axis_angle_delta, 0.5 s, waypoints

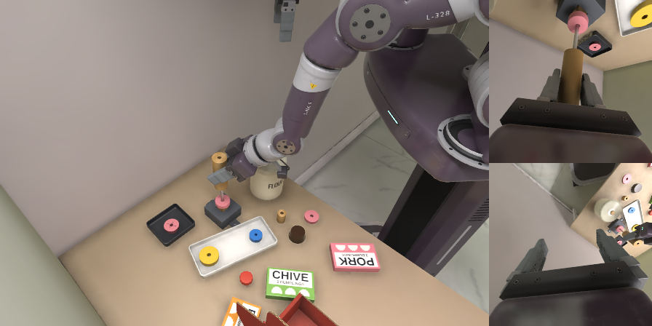R 333 -246 406, 0 0 -100, 0 100 0, 94. L 507 25 172, 67 -24 -71, 35 94 1, 39. Base. Camera 488 588 783, -5 -69 -72, -100 6 1

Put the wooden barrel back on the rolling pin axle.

right position: 0.0 0.0 0.0
left position: -0.2 0.1 -6.0; rotation: 0.29 -0.96 0.06 0.1; gripper: 3.0
base: 0.0 0.0 0.0
